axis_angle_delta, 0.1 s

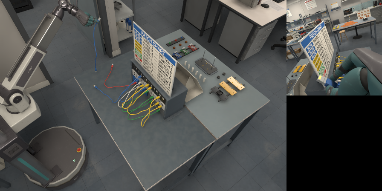R 756 -106 553, 74 -35 -57, -43 -90 0, 0, tips 14 37 122, 16 60 122, 7 33 70, -8 28 64, -17 31 56. Base. Camera 29 -1194 1400, 44 40 -80, 67 -74 0

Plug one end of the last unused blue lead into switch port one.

position: -1.2 -2.2 -4.4; rotation: 0.41 0.88 0.24 4.5; thumb: 0.4 2.0 -0.9; index: 0.2 -1.7 -0.6; middle: 0.0 0.0 0.0; ring: 0.0 0.0 -0.1; little: 0.0 0.0 0.0
base: 0.0 0.0 0.0
